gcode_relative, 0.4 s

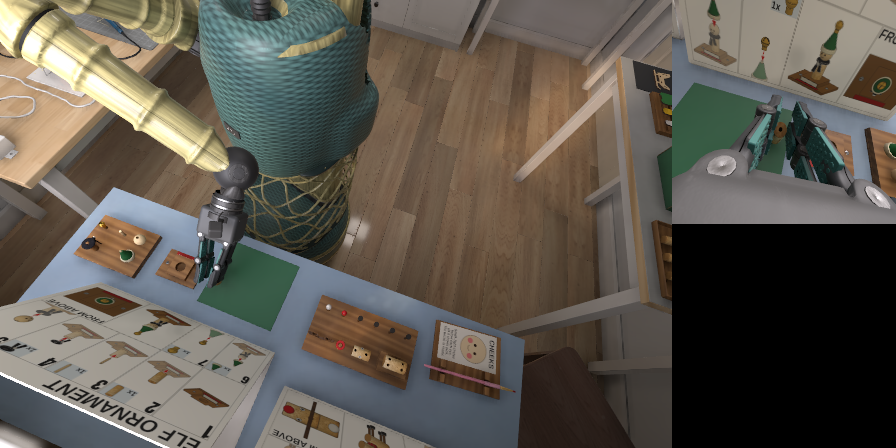R 499 277 65, 71 28 -64, 36 -93 -1, 17. Base. Camera 521 574 734, -39 -24 -89, -65 76 8

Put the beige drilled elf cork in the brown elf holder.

G91 G1 X12.2 Y-25.7 Z21.4 A0.0 B0.0 C0.0 S14.8
